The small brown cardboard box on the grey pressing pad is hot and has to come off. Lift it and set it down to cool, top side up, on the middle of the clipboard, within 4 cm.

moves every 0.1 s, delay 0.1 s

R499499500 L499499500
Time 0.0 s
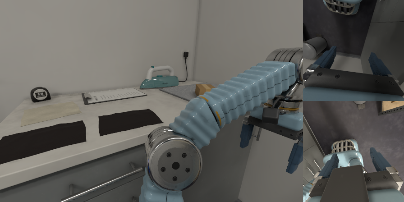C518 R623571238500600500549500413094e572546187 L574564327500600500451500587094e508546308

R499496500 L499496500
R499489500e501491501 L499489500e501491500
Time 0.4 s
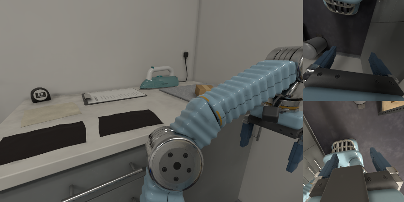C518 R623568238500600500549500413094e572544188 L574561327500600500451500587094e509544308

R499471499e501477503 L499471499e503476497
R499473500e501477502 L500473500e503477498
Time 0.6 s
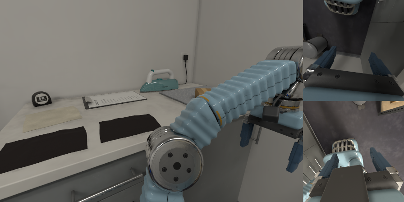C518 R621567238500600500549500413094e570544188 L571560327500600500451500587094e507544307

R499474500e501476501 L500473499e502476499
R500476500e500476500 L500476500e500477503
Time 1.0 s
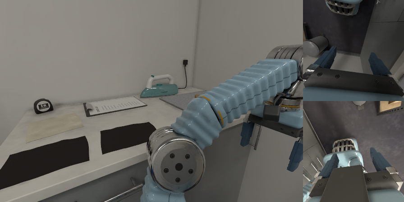C517 R629567243500600500550500413094e578543192 L578560331500600500450500587094e514543312

hold
hold
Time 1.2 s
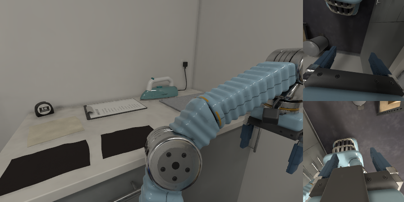C518 R625571242500600500551500414094e575546189 L573564329500600500449500586094e507546308

hold
hold
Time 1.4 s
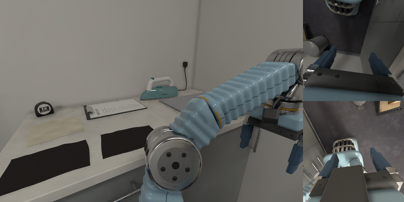C518 R625571242500600500551500414094e575546189 L573564329500600500449500586094e507546308

hold
R499499499 L499496505505503499500
L498494512510506498500
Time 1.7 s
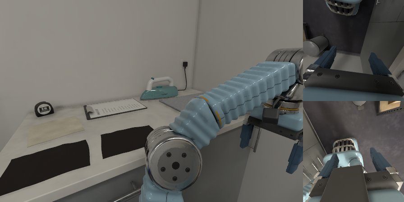C518 R625571242500600500551500414094e575546189 L573564329500600502450498586094e507546308

L498490521517511498500
L498487529522514499500
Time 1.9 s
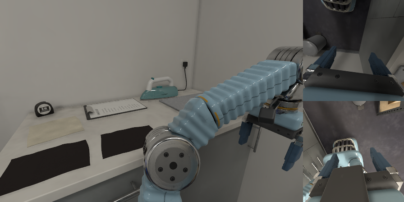C518 R625571242500600500551500414094e575546189 L572562333502599512455490589094e506546307

L497484536527517502500
L495482542530518506500
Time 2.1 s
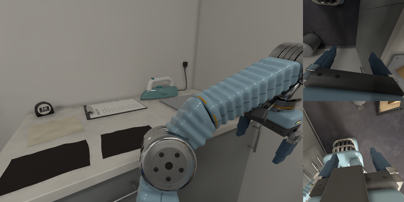C518 R625571242500600500551500414094e575546189 L571559342503594533469470590094e504545307

L494480546530519511500
L494480548528518516500
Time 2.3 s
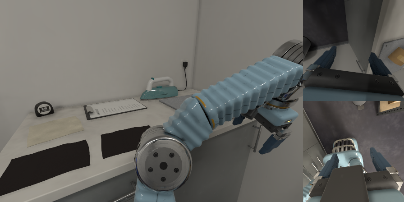C518 R625571242500600500551500414094e575546189 L570556349501589546479455587094e503545307

L493482548525518521500
L493483548522518525500
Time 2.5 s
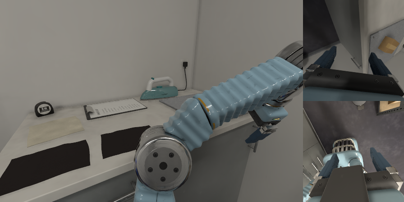C518 R625571242500600500551500414094e575546189 L569553358496580560497440580094e504545307

L493484547518518528500
L493485546515518530500
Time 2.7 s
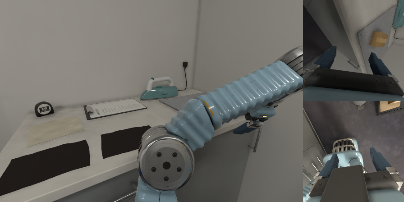C518 R625571242500600500551500414094e575546189 L567549369488569572524432569094e505546307

L493487544513518531500
L494489542510519530500
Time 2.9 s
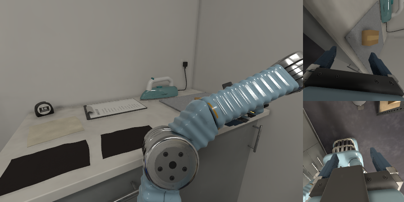C518 R625571242500600500551500414094e575546189 L566548376485562577540433562094e506546308

L495491542508520530500
L495492542507521531500
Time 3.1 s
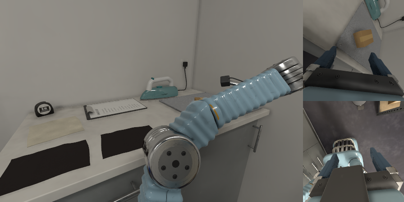C518 R625571242500600500551500414094e575546189 L565546384483555581561441553094e507547310

L496494541507522530500
L496494541506523529500
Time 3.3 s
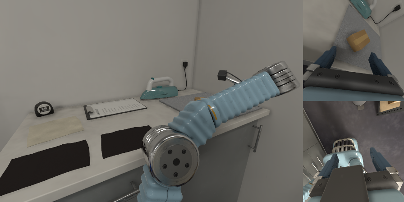C518 R625571242500600500551500414094e575546189 L564545392484549586579454541094e506547311

L497496542506524528500
L498498541506525526500
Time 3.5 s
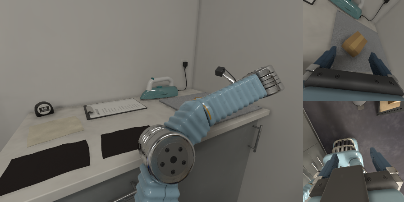C518 R625571242500600500551500414094e575546189 L563544400489544589592469526094e504547312

L498499538507525523500
L498499533507523519500
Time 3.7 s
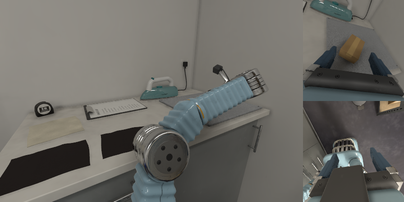C518 R624571242500600500551500414094e575546189 L563545410500539592599488506094e500547313

L499499526506518514500
L500500520505514510500
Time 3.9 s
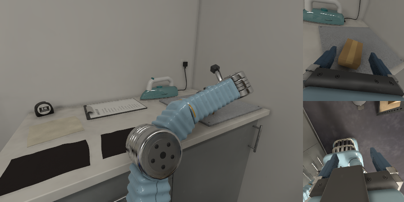C518 R625571242500600500551500414094e575546189 L563545414505536593600495496094e498547314

L500500511503508505500
L499499504
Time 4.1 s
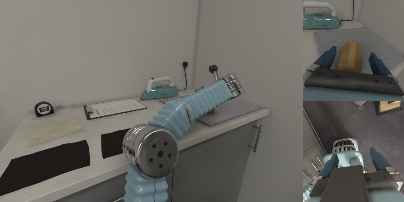C518 R625571242500600500551500414094e575546189 L562545417509535593599500490094e496548314

hold
hold
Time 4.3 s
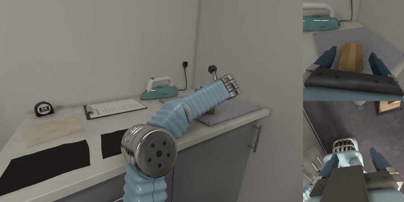C518 R625571242500600500551500414094e575546189 L562545417510535593599500489094e496548314

hold
hold
L499497498
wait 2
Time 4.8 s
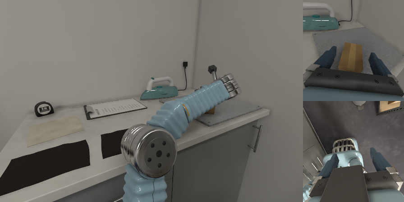C518 R625571242500600500551500414094e575546189 L562545417510535593599500489094e496547314

hold
L502505504500501500500
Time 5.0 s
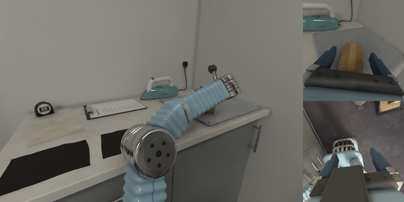C518 R625571242500600500551500414094e575546189 L562545416510535593599500489094e496547314

L504514509
L504524515501501500500
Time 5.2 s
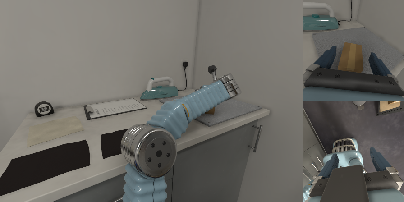C518 R625571242500600500551500414094e575546189 L563547418511535593599500489094e497548315

L503527518
L502526518
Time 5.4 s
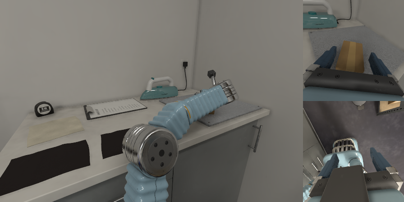C518 R625571242500600500551500414094e575546189 L564554423511534593599500488094e497548316

L502522515
L501516510
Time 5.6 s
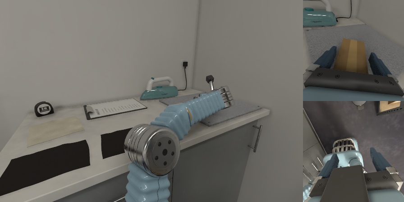C518 R625571241500600500551500414094e575546189 L564558425511534593599500488094e499549317

L500510506
L500503502
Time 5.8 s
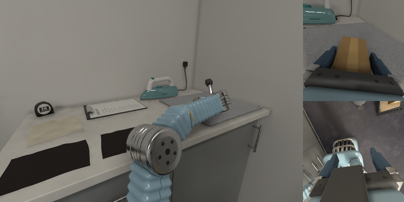C518 R625571241500600500551500414094e575546189 L564560427511534593599500488094e499549317

hold
hold
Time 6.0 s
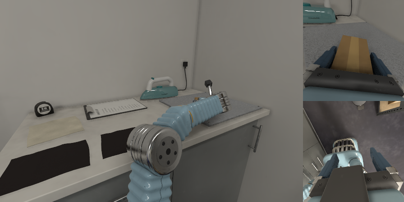C518 R625571241500600500551500414094e575546189 L565561427511534593599500488094e500549318

L499498499500500500472
hold
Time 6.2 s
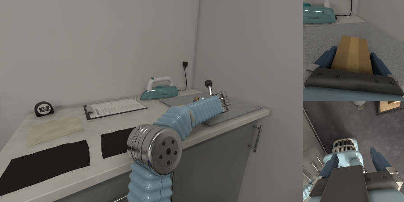C518 R625571241500600500551500414094e575546189 L565561427511534593599500488091e500549318

hold
hold
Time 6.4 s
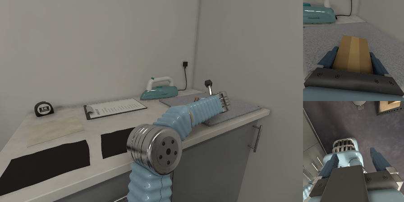C518 R625571242500600500551500414094e575546189 L565561427511534593599500488083e500549318

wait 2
L496491500
L491484501500499500500
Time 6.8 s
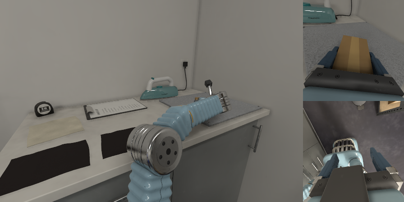C518 R625571242500600500551500414094e575546189 L564559427511534593599500488083e500549318

L479478503500498500500
L467478504500496500500
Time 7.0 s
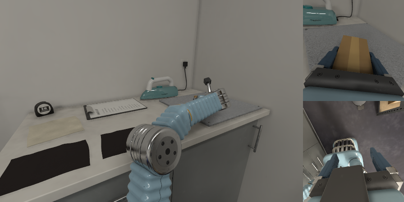C518 R625571241500600500551500414094e575546189 L559556428509534593599500490083e498549317

L452480507500494500500
L445484508500493500500
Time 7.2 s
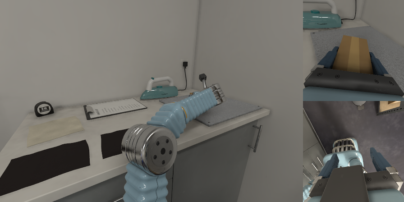C518 R624571241500600500551500414094e575546189 L550552429506534594600500494083e495548316

L440488510500492500500
L439492510500492500500
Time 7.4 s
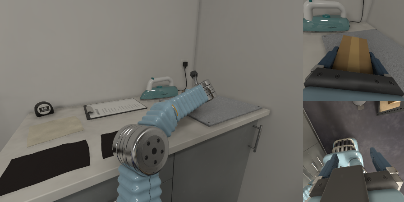C518 R624571241500600500551500414094e575546189 L541551430502534594600500498083e490548315

L438494510500492500500
L438495509500492500500
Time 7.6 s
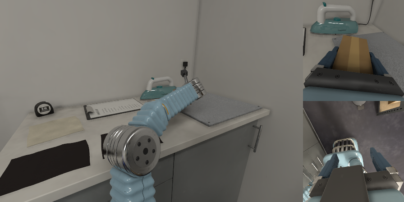C518 R625571242500600500551500414094e575546189 L529550432497534594600500503083e485548314

L439496509500492500500
L439496509500492500500
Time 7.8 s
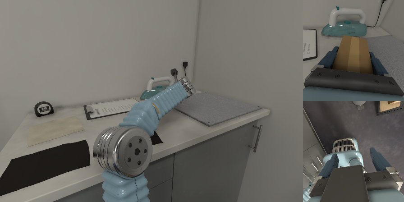C518 R625571242500600500551500414094e575546189 L517549434492535593600500508083e481548312

L439497509501492500500
L439497509501492500500
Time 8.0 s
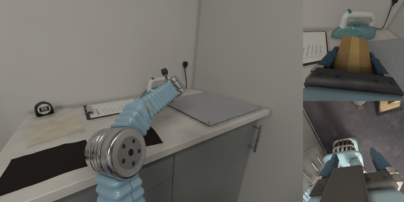C518 R625571242500600500551500414094e575546189 L505549435487534593599500514083e478548311

L439498509500492500500
L439498509500492500500
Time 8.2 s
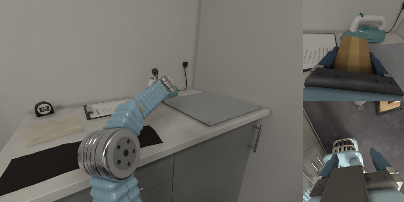C518 R625571242500600500551500414094e575546189 L493549437482534592598500519083e476548310

L439499508500492500500
L439500508501492500500
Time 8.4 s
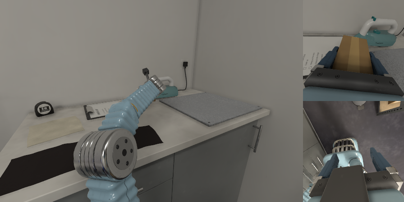C518 R625571242500600500551500414094e575546189 L481550439477535591597500524083e475548310

L439501508500492500500
L440502508500491500500
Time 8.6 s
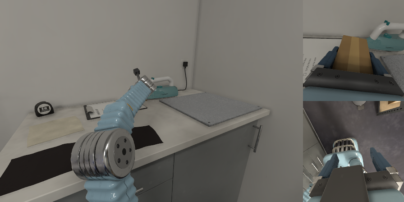C518 R625571242500600500551500414094e575546189 L469550440473535590596500529083e475548310

L440504508500492500500
L441507508501492501500
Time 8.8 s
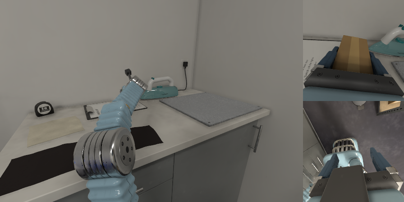C518 R625571242500600500551500414094e575546189 L455552442467535588593500536083e476549312

L448510507501493501500
L459513506501495500500
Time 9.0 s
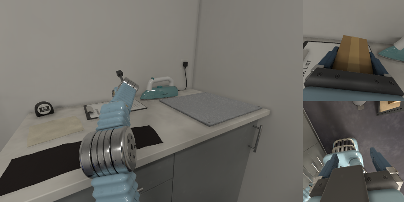C518 R625571242500600500551500414094e575546189 L447554443463534587592500539083e478549314

L473514503500497500500
L485514501
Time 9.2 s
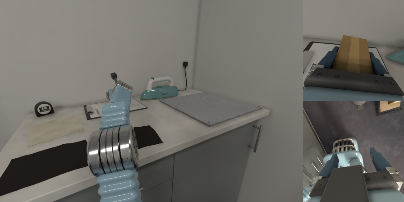C518 R625571242500600500551500414094e575546189 L441557444462534586591500541083e479550316

L494508499500499500500
hold
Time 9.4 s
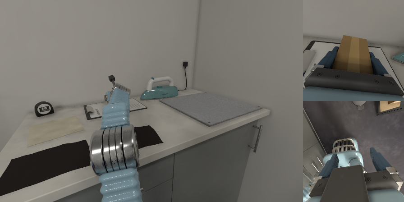C518 R625571241500600500551500414094e575546189 L439559444461534585591500541083e479550316

hold
hold
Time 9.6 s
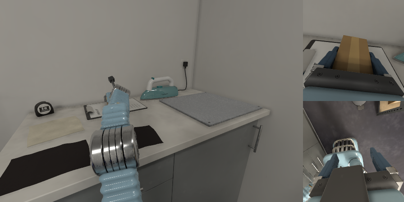C518 R625571241500600500551500414094e575546189 L439559444461534585591500542083e479550316

hold
hold
hold
L500497499
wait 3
L500499498
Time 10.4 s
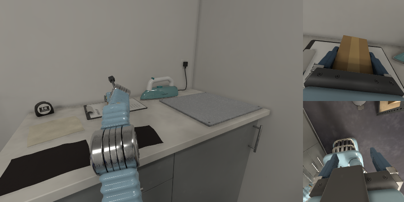C518 R625571242500600500551500414094e575546189 L439559444461534585591500542083e479550316

L501501497
L501502497
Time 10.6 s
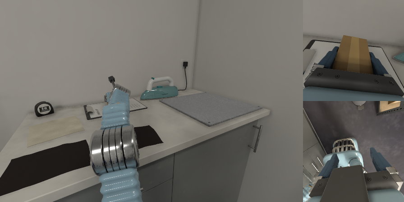C518 R625571242500600500551500414094e575546189 L440560444461534585591500542083e479550316

L501503497
L501504498
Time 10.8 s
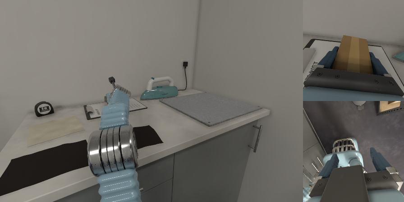C518 R625571242500600500551500414094e575546189 L440561443461534585591500542083e478550315

L500504498
L500504498
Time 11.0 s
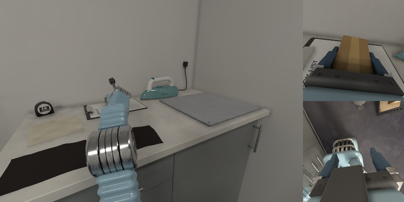C518 R625571242500600500551500414094e575546189 L440562443461534585591500542083e478550315

L500504498
L500505499
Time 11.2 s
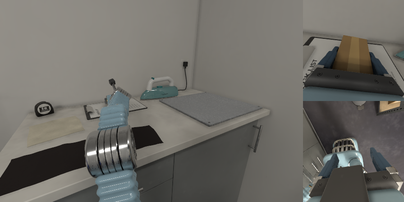C518 R625571241500600500551500414094e575546189 L440563443461534586591500542083e477549314

L500498499
hold
